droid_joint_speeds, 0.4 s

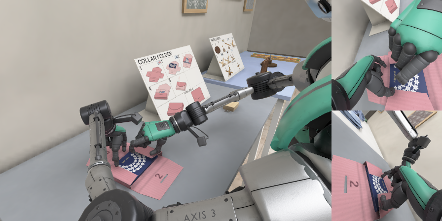R joints 65 37 -83 110 16 -31 35, 500 73 862, 44 26 -86, 40 80 45, 37, tips 15 11 113, 15 83 114, 6 44 74, -10 41 66, -22 39 60. L joints 64 33 -57 80 73 -70 -21, 570 103 840, -12 8 -99, -53 84 13, 47, tips 13 -5 124, 15 -90 124, 6 -43 74, -10 -40 66, -22 -39 59. Torso joints 235. Base. Camera 134 457 1289, 51 -73 -46, -81 -58 1

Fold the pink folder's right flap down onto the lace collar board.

[0.00, 0.00, 0.00, 0.00, 0.00, 0.00, 0.00, 0.61, 0.000, 0.000, 0.000, 0.000, 0.000, 0.000, 0.000, 0.000, 0.000, 0.000, 0.000, 0.000, 0.000, 0.000, 0.000, -0.14, 0.12, 0.15, 0.12, 0.19, 0.15, -0.23, 0.54, 0.000, 0.000, 0.000, 0.000, 0.003, 0.000, 0.000, 0.000, 0.000, 0.000, 0.000, 0.000, 0.000, 0.000, 0.000, 0.000, 0.000, 0.000, 0.000]
